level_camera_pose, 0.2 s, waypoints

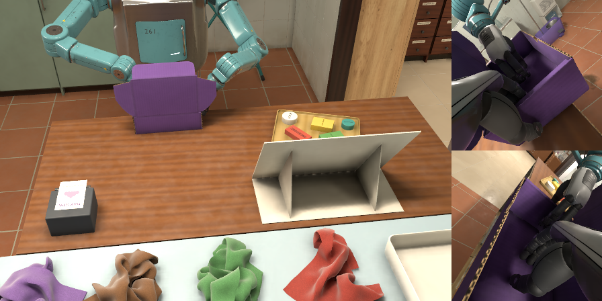R -245 1008 1437, 0 100 -1, 99 0 -12, 28, tips 16 24 124, 21 66 125, 4 68 125. L -102 991 1428, -3 100 -1, 99 3 13, 32, tips 16 -27 124, 21 -73 125, 4 -73 125. Base. Camera 1866, 0 63 77, 100 0 0
R439752609500600499599500488028t500500500i500500500m500500500 L474748607497600499599503513032t500500500i500500500m500500500 B500500500

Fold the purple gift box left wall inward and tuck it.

R439755609501600500599499488026t499503500i500501500 L476747607497600500599503513022t500495499i500506500m500504499 B499500500
